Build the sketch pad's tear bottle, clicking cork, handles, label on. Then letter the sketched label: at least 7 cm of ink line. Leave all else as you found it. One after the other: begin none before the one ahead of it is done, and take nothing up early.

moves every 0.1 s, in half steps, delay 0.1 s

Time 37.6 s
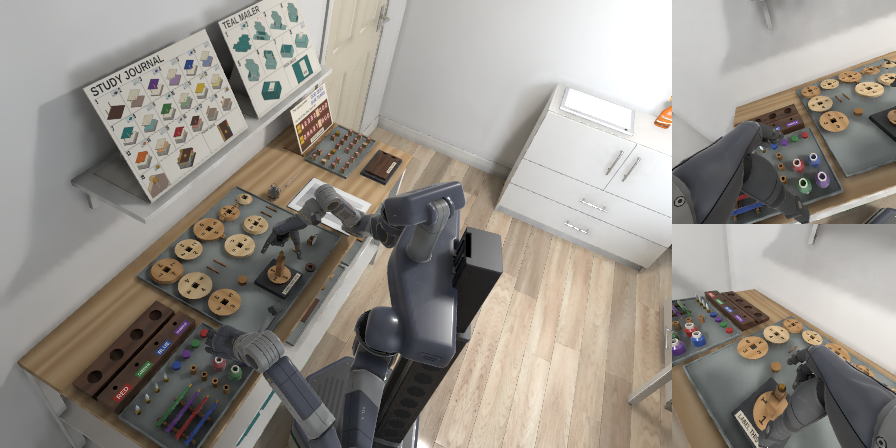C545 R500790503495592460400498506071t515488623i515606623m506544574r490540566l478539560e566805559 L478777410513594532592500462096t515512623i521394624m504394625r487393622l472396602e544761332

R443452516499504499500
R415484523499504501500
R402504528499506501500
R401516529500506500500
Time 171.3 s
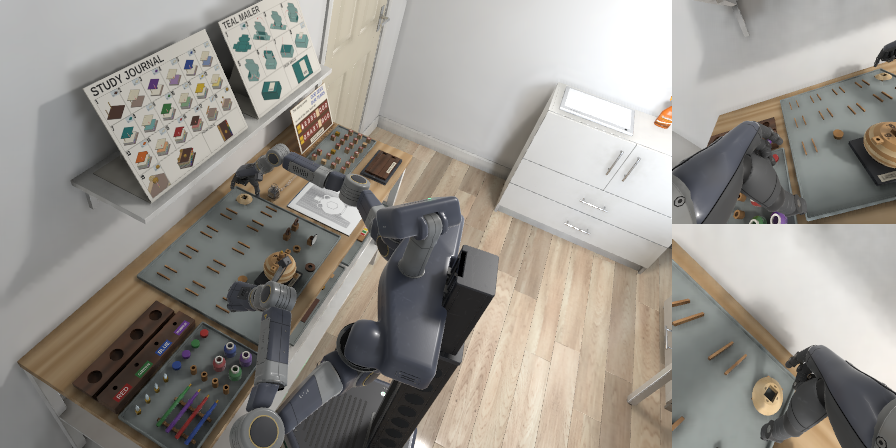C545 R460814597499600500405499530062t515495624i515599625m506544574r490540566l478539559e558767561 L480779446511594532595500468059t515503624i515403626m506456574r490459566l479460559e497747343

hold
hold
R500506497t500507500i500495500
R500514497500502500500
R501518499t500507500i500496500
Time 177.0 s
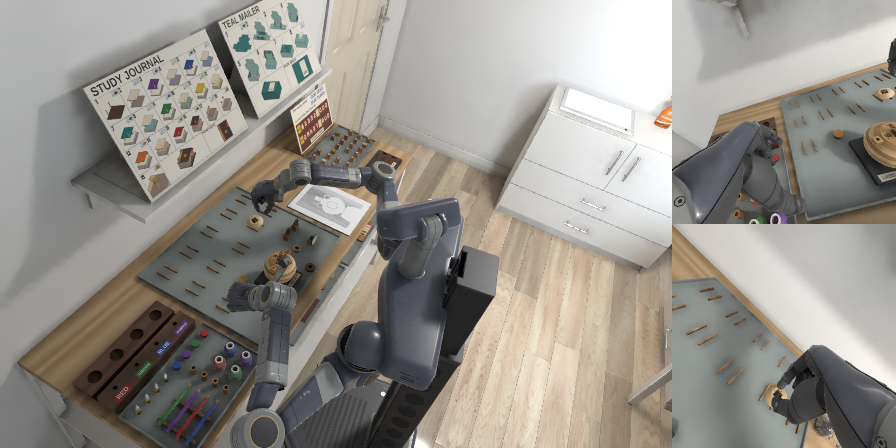C545 R479792550499600501405498531003t515531624i516555626m506544575r490540566l478539560e579756567 L480779446511594532595500468059t515503624i515403626m506456574r490459566l479460559e497747343

Rt500505500
R501504501t500497500i499509500
R503514508500504500500t500487500i498521500
R505528515500506500500t500479500i498528500
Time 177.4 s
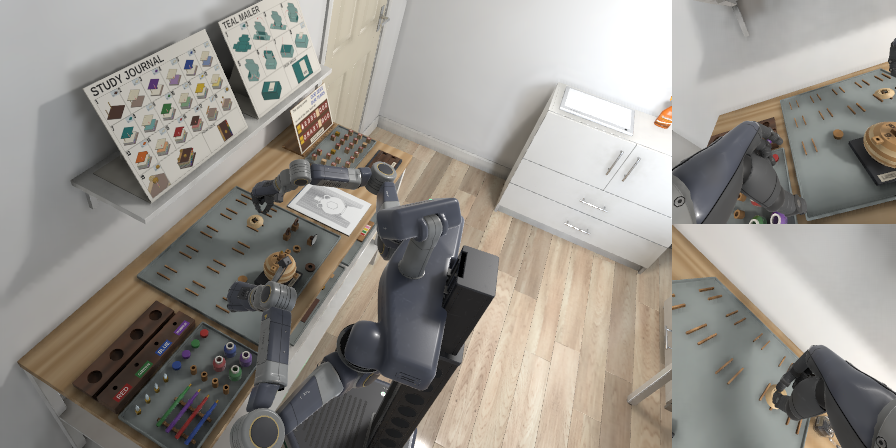C545 R479793550499600501405498531001t515533625i516555625m506544575r490540566l478539560e579757567 L480779446511594532595500468059t515503624i515403626m506456574r490459566l479460559e497747343

R508538521500508500500t500474500i499530500
R510546525500510500500t500480500i500521500
R509548526500512500500e511522499
R507548525500512500500e511520499
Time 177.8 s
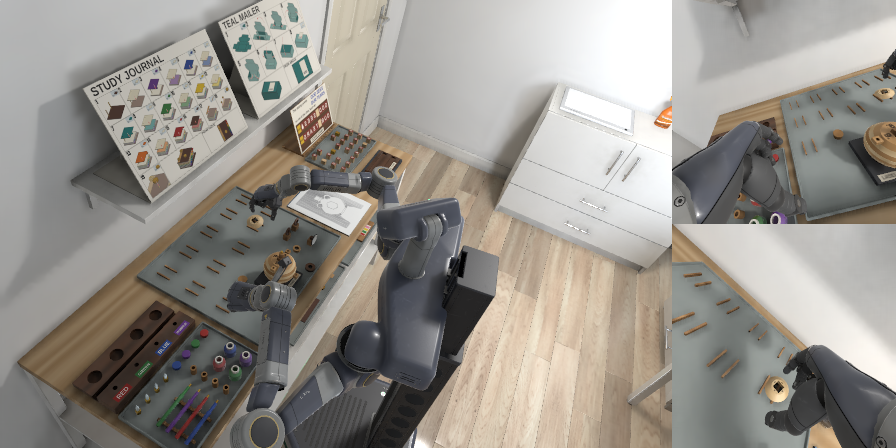C545 R481802555499600501407499538044t515507625i515588626m506544575r490540566l478539560e581761567 L480779446511594532595500468059t515503624i515403626m506456574r490459566l479460559e497747343

R507546525500510500500e510524498
R508544524500510500500e510522498
R505534518500508500500
R503522511500506500500
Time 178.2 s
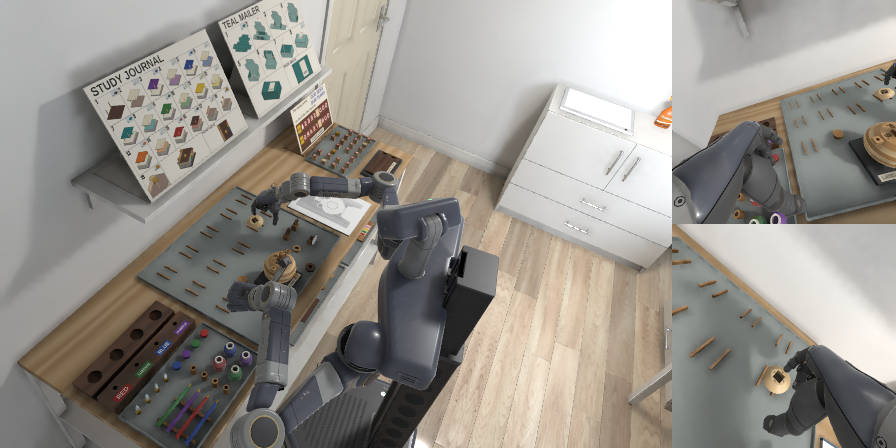C545 R482812561499600501411499545047t515504625i515589626m506544575r490540566l478539560e583766567 L480779446511594532595500468059t515503624i515403626m506456574r490459566l479460559e497747343

R503510505
hold
hold
R503510497
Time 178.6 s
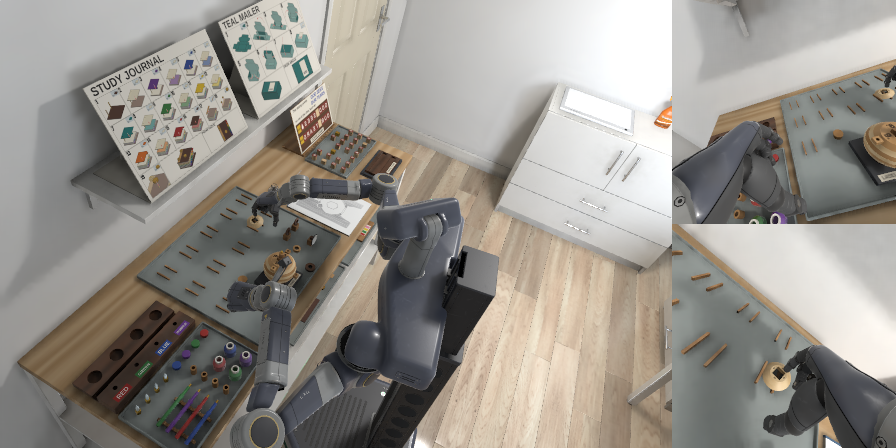C545 R482814562499600501411499546047t515504625i515589626m506544575r490540566l478539560e584768567 L480779446511594532595500468059t515503624i515403626m506456574r490459566l479460559e497747343

R503524497
R504526498
R503520500
R504516498499498501500
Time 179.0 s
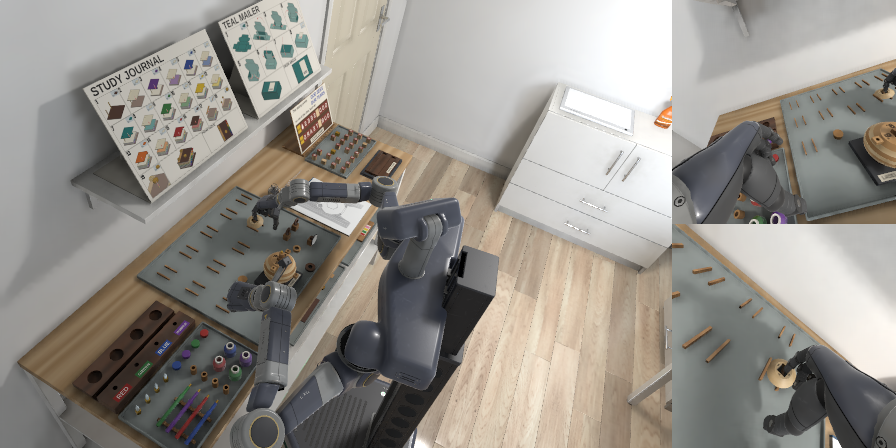C545 R483819562499600501411499546047t515504625i515589626m506544575r490540566l478539560e584770566 L480779446511594532595500468059t515503624i515403626m506456574r490459566l479460559e497747343

R504510498
R508504500
R510500498
R513498498
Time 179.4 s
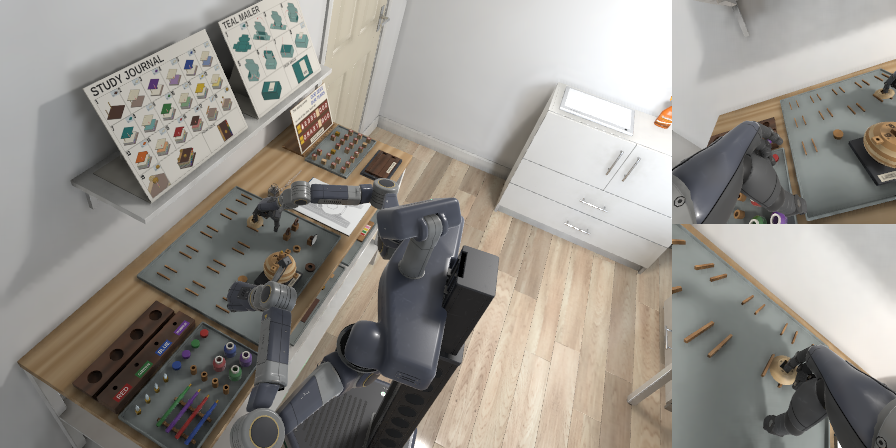C545 R484821562499600500411499546047t515504625i515589626m506544575r490540566l478539560e586772566 L480779446511594532595500468059t515503624i515403626m506456574r490459566l479460559e497747343

R511498499
R511498499
R510498498
R507498498
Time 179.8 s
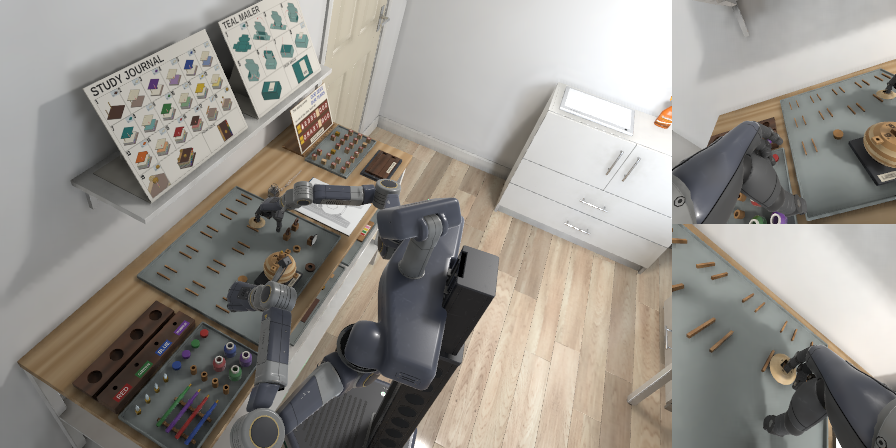C545 R486821562499600500411499546047t515504625i515589626m506544575r490540566l478539560e588773566 L480779446511594532595500468059t515503624i515403626m506456574r490459566l479460559e497747343

hold
hold
R504498501
hold
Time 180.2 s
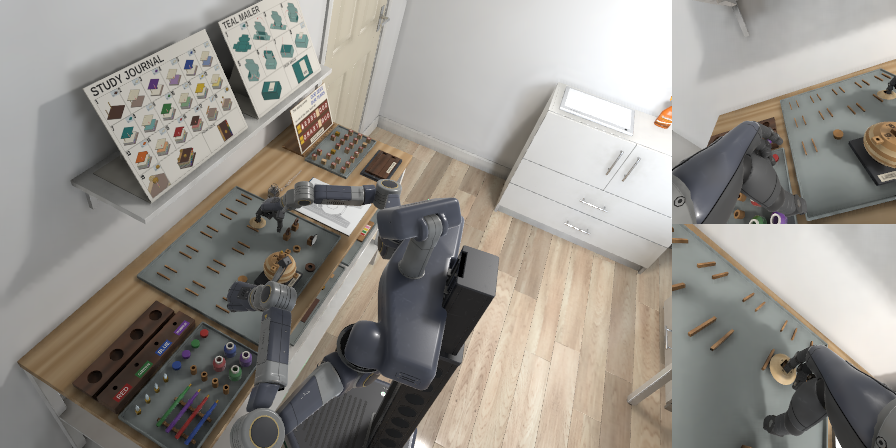C545 R486821562499600500411499546047t515504625i515589626m506544575r490540566l478539560e588773566 L480779446511594532595500468059t515503624i515403626m506456574r490459566l479460559e497747343

hold
hold
R501496499
R500492497
R499482499e496482504
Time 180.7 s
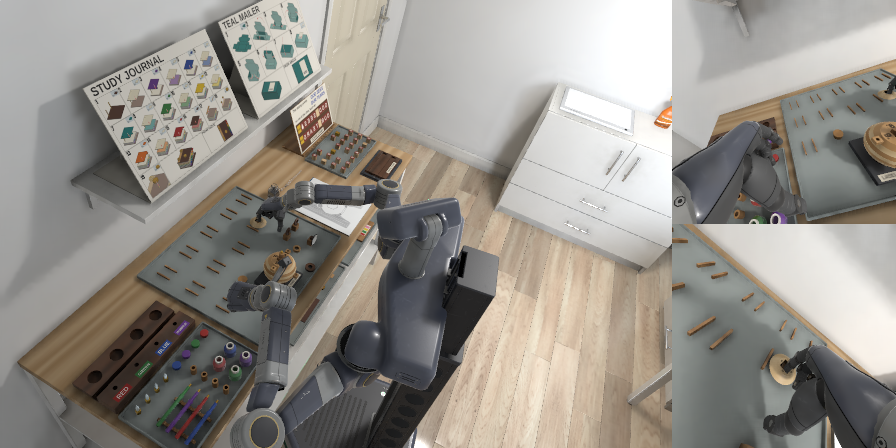C545 R487821562499600500411499546047t515504625i515589626m506544575r490540566l478539560e589773566 L480779446511594532595500468059t515503624i515403626m506456574r490459566l479460559e497747343

R497476500e493480505
R489478503
R478486510
R468494514
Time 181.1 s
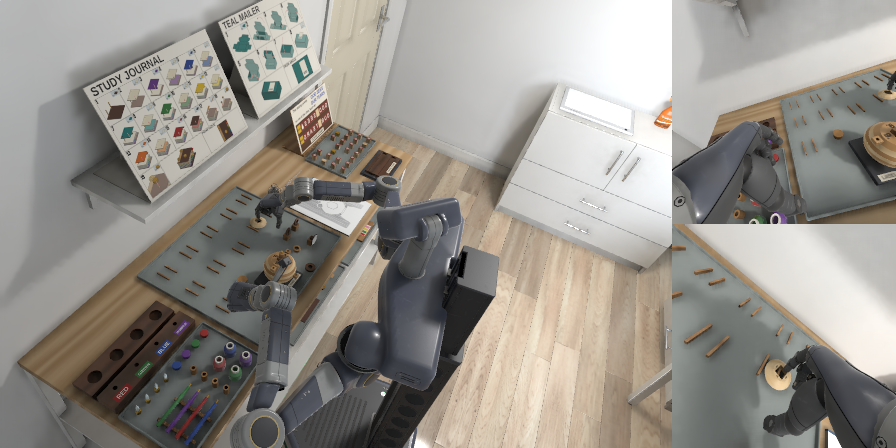C545 R485817563499600500411499546047t515504625i515589626m506544575r490540566l478539560e587769566 L480779446511594532595500468059t515503624i515403626m506456574r490459566l479460559e497747343

R464496516
R467498513
R475498510
R488498505
